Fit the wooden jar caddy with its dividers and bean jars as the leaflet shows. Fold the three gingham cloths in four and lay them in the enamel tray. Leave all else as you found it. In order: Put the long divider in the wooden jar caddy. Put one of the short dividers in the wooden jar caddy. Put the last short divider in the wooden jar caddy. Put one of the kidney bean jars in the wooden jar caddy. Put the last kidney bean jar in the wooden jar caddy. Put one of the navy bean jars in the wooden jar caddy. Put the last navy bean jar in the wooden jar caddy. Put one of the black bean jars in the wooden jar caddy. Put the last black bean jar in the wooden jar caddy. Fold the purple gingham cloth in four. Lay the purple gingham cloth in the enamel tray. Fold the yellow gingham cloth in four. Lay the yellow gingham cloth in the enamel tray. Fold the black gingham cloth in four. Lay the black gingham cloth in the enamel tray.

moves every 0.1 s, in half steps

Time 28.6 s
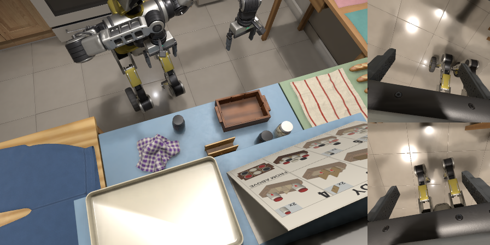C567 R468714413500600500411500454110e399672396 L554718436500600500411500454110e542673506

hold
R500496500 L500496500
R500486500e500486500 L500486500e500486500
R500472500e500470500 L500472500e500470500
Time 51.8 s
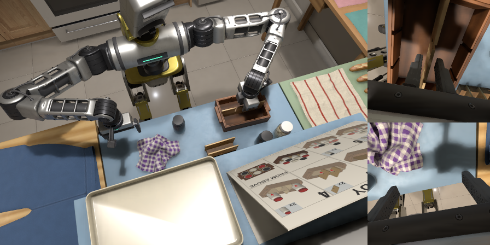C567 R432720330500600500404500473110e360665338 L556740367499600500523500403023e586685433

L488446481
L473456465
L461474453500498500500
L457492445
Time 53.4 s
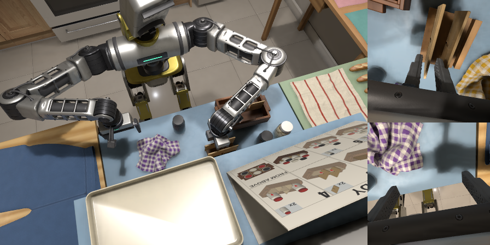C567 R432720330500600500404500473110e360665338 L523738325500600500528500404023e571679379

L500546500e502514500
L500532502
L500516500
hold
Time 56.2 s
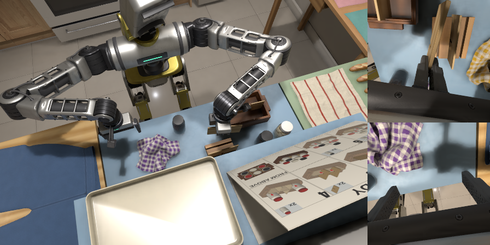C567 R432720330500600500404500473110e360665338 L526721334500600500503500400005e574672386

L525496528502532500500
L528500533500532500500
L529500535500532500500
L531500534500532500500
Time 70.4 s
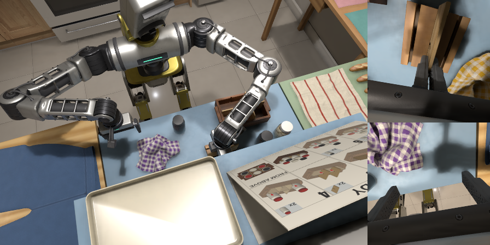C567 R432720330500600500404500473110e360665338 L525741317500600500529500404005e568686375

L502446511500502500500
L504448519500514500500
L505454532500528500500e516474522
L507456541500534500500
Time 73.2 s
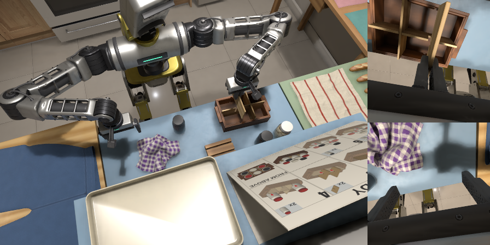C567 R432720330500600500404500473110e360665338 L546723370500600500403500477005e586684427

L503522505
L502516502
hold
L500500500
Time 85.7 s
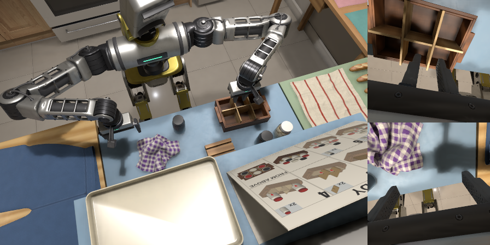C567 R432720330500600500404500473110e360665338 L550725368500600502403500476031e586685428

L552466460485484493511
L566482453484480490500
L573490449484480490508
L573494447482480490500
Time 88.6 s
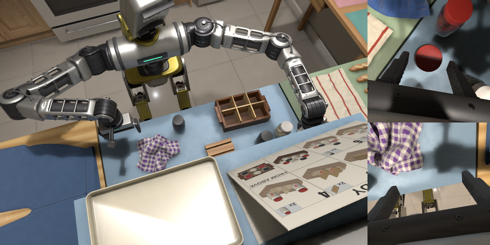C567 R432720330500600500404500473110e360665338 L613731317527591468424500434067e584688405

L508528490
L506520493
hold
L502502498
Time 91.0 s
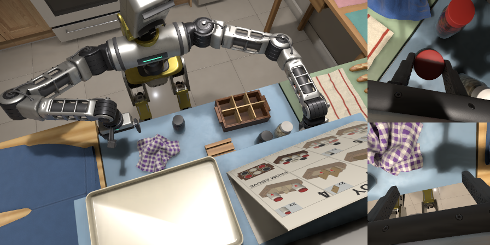C567 R432720329500600500404500473110e360665338 L615730318527591468424500435047e584688406

L505448562498510500500
L503446570498512500500
L499444569500514500500
L494438564502518500500
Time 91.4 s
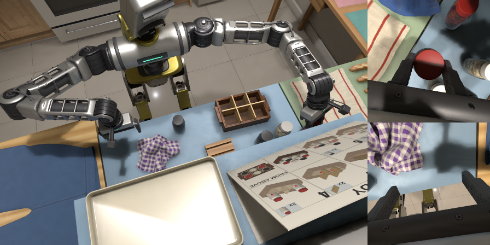C567 R432720330500600500404500473110e360665338 L615718333524591465418500443047e586686420

L489434559502520500500
L484436556500522500500
L464452553500524500500
L442470551500526500500
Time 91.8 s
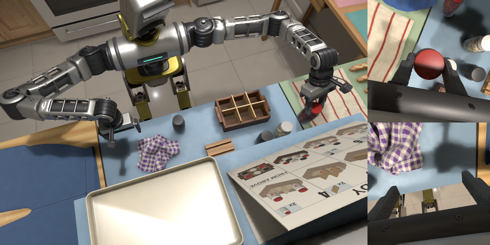C567 R432720330500600500404500473110e360665338 L611705346518591462410500457047e586684431

L427484545500526500500
L418494539500526500500
L416500539500526500500
L416502537502526502500
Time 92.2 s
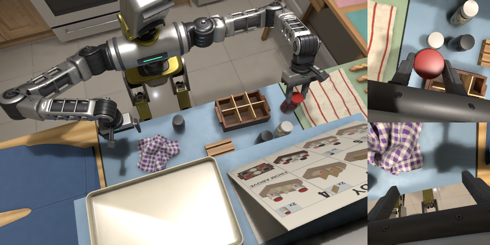C567 R432720330500600500404500473110e360665338 L594703355511590459403501476047e584684443

L413500530502526502500
L410500519500526500500
L409504504500526500500
L408506490500524502500
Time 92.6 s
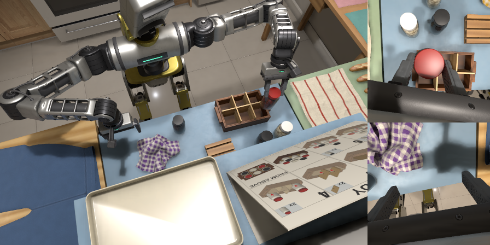C567 R432720330500600500404500473110e360665338 L574704360503591458400501496047e582684448

L407504484500524502500
L407504486500524500500
L409504486500522500500
L413506485500522502500
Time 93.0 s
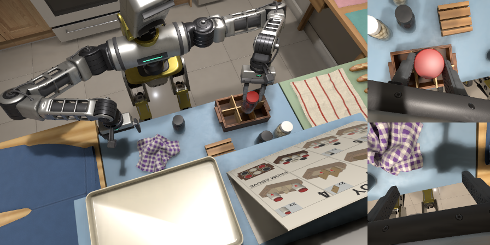C567 R432720330500600500404500473110e360665338 L554705357495591458401501513047e584684440

L427516488500518502500
L443526491500514500500e502496472
L468530495e500498490
L492526498500502500500e499502506
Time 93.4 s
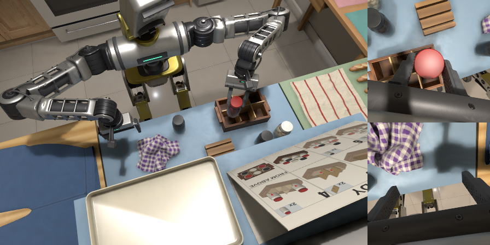C567 R432720330500600500404500473110e360665338 L541711355491591459403501524047e586683433

L500516500
hold
hold
hold
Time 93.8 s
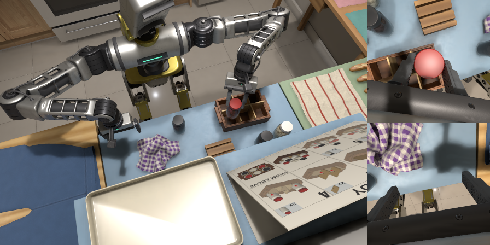C567 R432720330500600500404500473110e360665338 L541713355490591459403500524047e585684434

L502500502
L502502502498502502500
L500502502496502501500
L500504502496500501500
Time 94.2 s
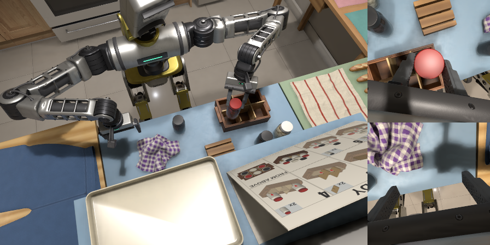C567 R432720330500600500404500473110e360665338 L541713355489590457403500525047e585684436

L502504500496500501500
L502504500495500503500
L502502500496500501500
L500500502496500499500
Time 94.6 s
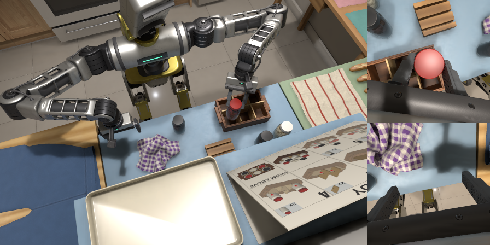C567 R432720330500600500404500473110e360665338 L541715355488588455403500525047e585684439

hold
hold
hold
L500502500500500502500
L500506498
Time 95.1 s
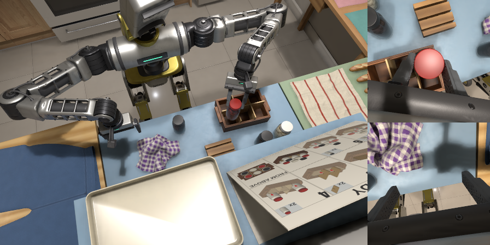C567 R432720330500600500404500473110e360665338 L541715355488588454403500525047e584685440

L500508498500498500500
L500508500
L500510500
L500510500
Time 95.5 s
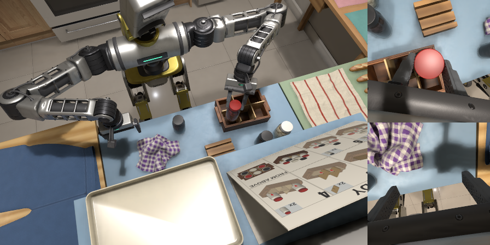C567 R432720330500600500404500473110e360665338 L541717355489588454403500524047e584685440

L500508502
L500508502
L500508500
L500510500
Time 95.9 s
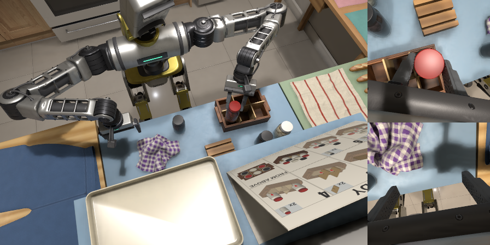C567 R432720330500600500404500473110e360665338 L541720355488588454403500524047e584685441

L500510500
L500508502
L500508502
L500510500
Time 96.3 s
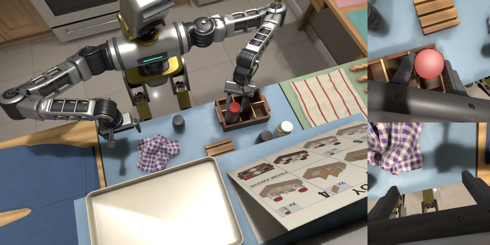C567 R432720330500600500404500473110e360665338 L541722355489588454403500524047e584685442

L500510500
L500508500
L500508500
L500508500
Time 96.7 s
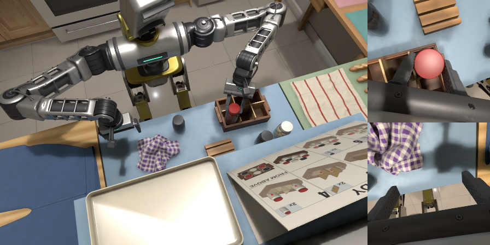C567 R432720330500600500404500473110e360665338 L541724355489588454403500524047e584685442

L500508502
L500510502
L500510500
L500508500
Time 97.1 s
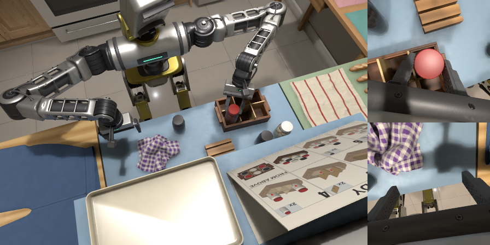C567 R432720330500600500404500473110e360665338 L541727355489588454403500524047e584685442

L500508500
L500508500
L500510500
L500510500
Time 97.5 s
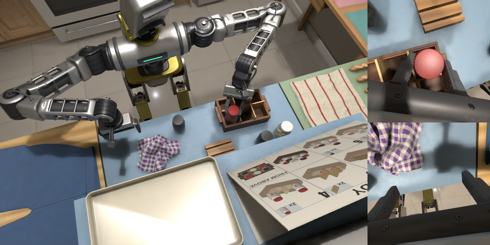C567 R432720330500600500404500473110e360665338 L541729355489588454403500524047e584685443

L500508502
L500508502
L500508500
L500508500
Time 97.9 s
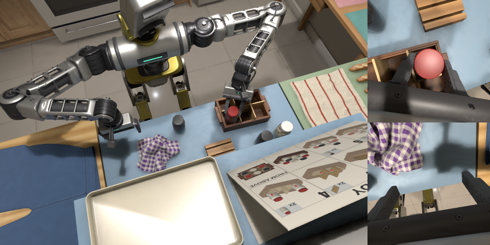C567 R432720330500600500404500473110e360665338 L541732355488588454403500524047e584686443

L500510500
L500510500
L500512500
L500498500
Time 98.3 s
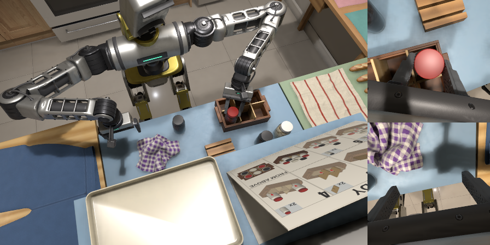C567 R432720330500600500404500473110e360665338 L541732355489588453403500524047e584686443

hold
hold
hold
hold
hold
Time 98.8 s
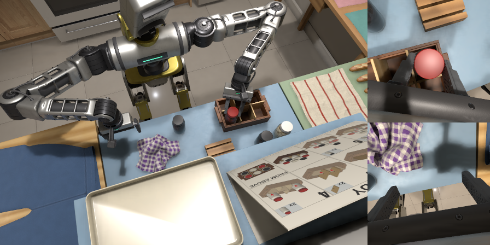C567 R432720330500600500404500473110e360665338 L541732355489588454403500524047e584686443

L500500500500500500519
hold
hold
hold
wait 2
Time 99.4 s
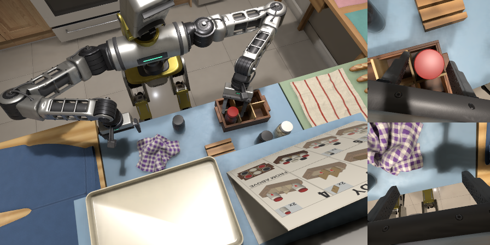C567 R432720330500600500404500473110e360665338 L541732355489588454403500524066e584686443

L500488502
L500474502500500500503
L501458504
L503446503
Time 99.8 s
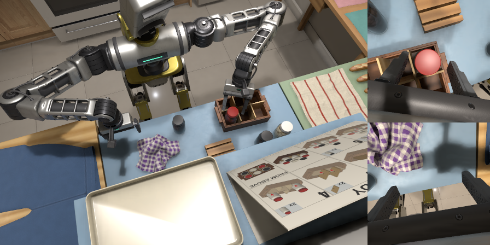C567 R432720330500600500404500473110e360665338 L542725356489588454403500524069e584685443

L515440499
L526444492500498500500
L532462487496486499500
L534482483492474498500
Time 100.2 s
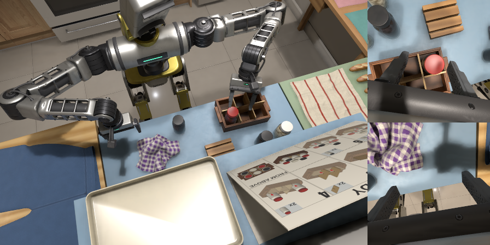C567 R432720330500600500404500473110e360665338 L547715354492587451401501517069e584685442

L542496477492470498500
L549502472492468498500
L554504469490468498500
L558502470490470498500
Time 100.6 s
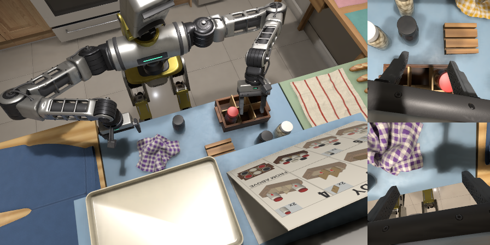C567 R432720330500600500404500473110e360665338 L558715347506584446400502492069e584685442

L557502472492470498500
L557504472492468498500
L556504469491468496500
L556504469491470496500
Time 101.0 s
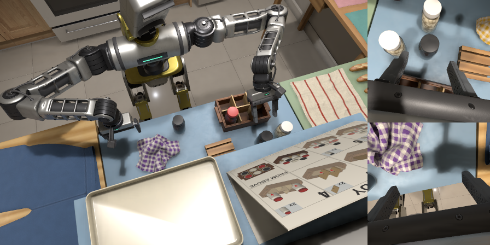C567 R432720330500600500404500473110e360665338 L571716340521580443405503469069e585685439

L557502472492470498500
L557502472492470498500
L555504473490470498500
L553504473490470498500
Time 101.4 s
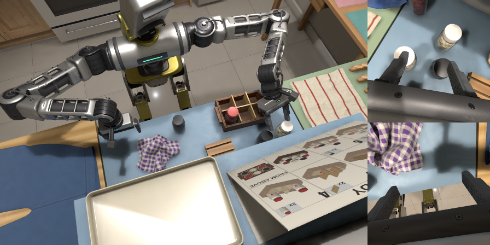C567 R432720330500600500404500473110e360665338 L584717334535576445415501447069e586686433

L552506470493472496500
L548512468495476497500
L548518459496486499500e504502464
L549522454
